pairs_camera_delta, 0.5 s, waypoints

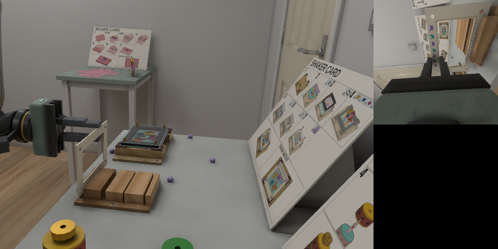R -191 13 636, 100 7 1, -7 95 32, 18. Base. Camera 342, 5 -95 -32

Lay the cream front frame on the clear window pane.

position x=+40 y=-99 z=+60 rotation rx=+3.6 ry=-9.1 rz=+27.8 grip=-18 | base forward=+0 left=+0 turn_left=+0.0
